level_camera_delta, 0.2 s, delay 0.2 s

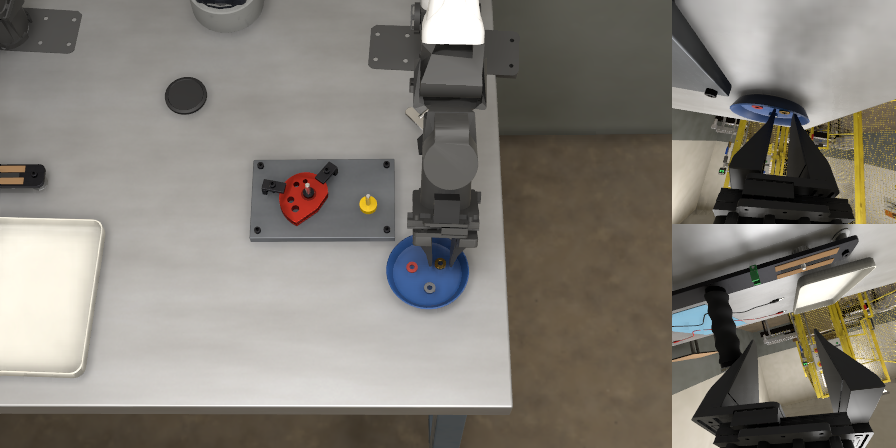R -547 1158 658, 10 59 -80, 99 -10 5, 75. L 70 1255 525, -4 74 -67, 100 1 -5, 22. Camera 1273, -4 91 41, 100 5 0

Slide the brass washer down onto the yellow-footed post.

R500500500 L500501499500500500481
